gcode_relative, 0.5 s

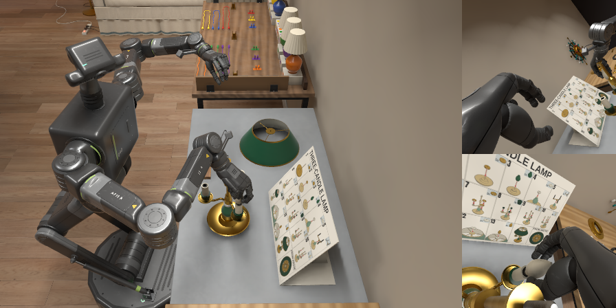R 505 -88 241, 0 -1 -100, 94 -34 1, 29, tips 15 24 124, 24 68 126, 5 69 125, -10 43 55, -22 42 51. L 363 374 395, 48 -52 -70, -48 51 -71, 40, tips 15 -19 125, 23 -74 126, 6 -74 125, -10 -40 66, -21 -39 60. Base. Camera 612 -890 1197, -12 72 -69, 99 16 0

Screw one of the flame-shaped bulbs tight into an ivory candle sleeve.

T1 G91 G1 X-0.7 Y-0.1 Z0.2 A0.5 B0.7 C53.2 S33.5
T1 M100 (thumb) 0.0 -2.1 0.0
T1 M100 (index) 0.2 3.8 0.1
T1 M100 (middle) 0.0 0.8 0.0
T1 M100 (ring) 0.1 -2.2 6.5
T1 M100 (little) 0.6 -2.0 5.0
T2 G91 G1 X-0.3 Y-0.3 Z0.2
